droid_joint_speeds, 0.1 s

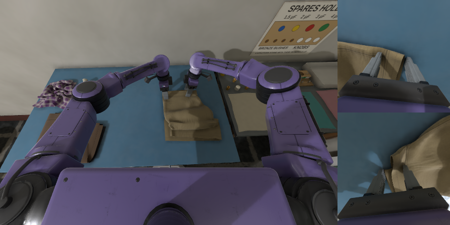R joints 93 19 59 61 -40 -78 -36, 592 -118 817, -10 13 -99, -99 -3 10, 47. L joints 78 8 86 54 -60 -94 -14, 578 16 817, -10 -10 -99, 99 3 -10, 60. Torso joints 736. Base. Head 0 62. Camera 113 0 1433, 47 0 -88, 0 -100 0

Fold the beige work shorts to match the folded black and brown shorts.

[-0.02, -0.02, -0.01, -0.03, 0.05, -0.05, 0.02, 0.58, 0.00, 0.01, -0.01, 0.03, -0.02, 0.03, 0.00, 0.42, -0.001, 0.000, 0.000, 0.00, 0.00, 0.00]
